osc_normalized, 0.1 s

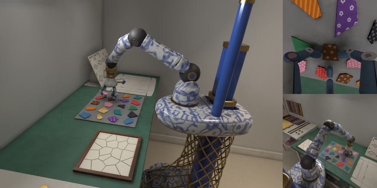R 491 -269 21, 0 2 -100, 40 92 2, 48, tips 0 -32 133, 28 16 133, -28 16 133. Base. Camera 458 964 594, -13 -91 -40, -99 11 9

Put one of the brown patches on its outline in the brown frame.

[-0.019, -0.002, -0.020, 0.000, 0.000, 0.000, 0.32, 0.000, 0.000, 0.000, 0.000, 0.000, 0.000, 0.000, 0.000, 0.000, 0.000, 0.000, 0.000]
